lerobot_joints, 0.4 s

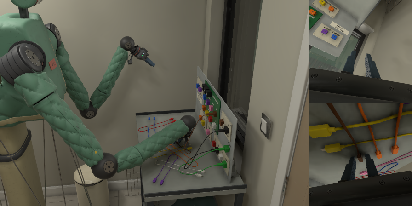R joints 31 12 -38 80 59 -89 -74, 764 34 17, -18 52 -84, -95 -33 0, 24. L joints 14 11 15 136 13 -104 17, 663 403 367, 72 8 -69, -30 93 -20, 24. Torso joints 914. Base. Camera 501 -1434 983, 8 90 -44, 99 -10 -2
{"right_j1.pos": 30.8, "right_j2.pos": 12.3, "right_j3.pos": -37.5, "right_j4.pos": 79.7, "right_j5.pos": 59.2, "right_j6.pos": -88.8, "right_j7.pos": -73.6, "right_grip.pos": 22, "left_j1.pos": 13.6, "left_j2.pos": 10.9, "left_j3.pos": 14.6, "left_j4.pos": 135.5, "left_j5.pos": 12.6, "left_j6.pos": -104.0, "left_j7.pos": 17.4, "left_grip.pos": 22, "t1.pos": 913.7, "forward.pos": 0.0, "left.pos": 0.0, "turn_left.pos": 0.0}

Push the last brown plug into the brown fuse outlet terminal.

{"right_j1.pos": 30.8, "right_j2.pos": 12.3, "right_j3.pos": -37.5, "right_j4.pos": 79.7, "right_j5.pos": 59.2, "right_j6.pos": -88.8, "right_j7.pos": -73.6, "right_grip.pos": 0, "left_j1.pos": 13.6, "left_j2.pos": 10.9, "left_j3.pos": 14.6, "left_j4.pos": 135.5, "left_j5.pos": 12.6, "left_j6.pos": -104.0, "left_j7.pos": 17.4, "left_grip.pos": 22, "t1.pos": 913.7, "forward.pos": 0.0, "left.pos": 0.0, "turn_left.pos": 0.0}
